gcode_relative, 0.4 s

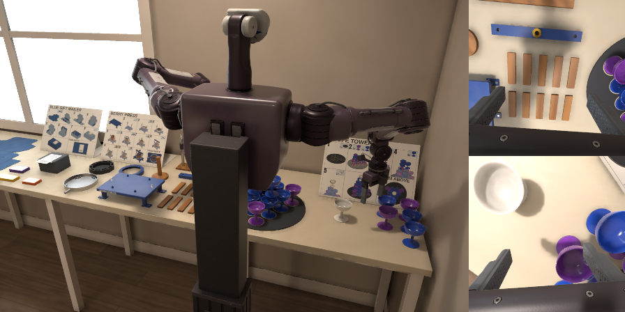R 476 -438 133, 0 1 -100, 79 -61 -1, 96. L 532 354 266, 0 0 -100, 0 -100 0, 110. Base. Camera -888 -314 877, 86 30 -41, 33 -94 -1

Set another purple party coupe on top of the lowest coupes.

T1 G91 G1 X5.0 Y-62.8 Z-11.7 A-0.1 B0.1 C-1.6 S95.7
T2 G91 G1 X0.1 Y-0.4 Z0.1
